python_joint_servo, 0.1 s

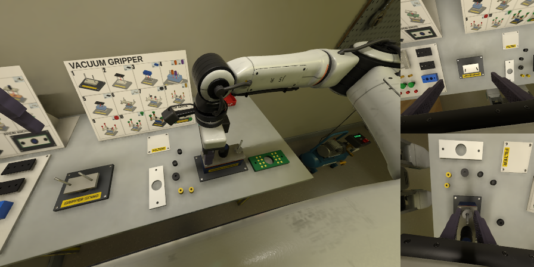R joints 92 32 -88 122 -87 92 5, 347 -93 908, 0 -1 -100, 99 -11 1, 35. L joints 127 62 -99 103 112 -109 42, 401 330 1084, 0 0 -100, 0 -100 0, 128. Torso joints 320. Base. Head -14 51. Camera 144 -19 1283, 61 -15 -78, -24 -97 0
right.servo_j([1.612, 0.564, -1.533, 2.121, -1.514, 1.612, 0.096])
right.gripper.move(0.035)
left.servo_j([2.210, 1.091, -1.729, 1.791, 1.956, -1.903, 0.742])
left.gripper.move(0.128)
torso.move(0.320)
base.move(0.000, 0.000, 0.000)
head.move(-0.247, 0.890)

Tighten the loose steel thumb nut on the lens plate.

right.servo_j([1.595, 0.566, -1.515, 2.118, -1.517, 1.624, -0.389])
left.servo_j([2.209, 1.091, -1.729, 1.792, 1.955, -1.902, 0.742])
head.move(-0.247, 0.887)
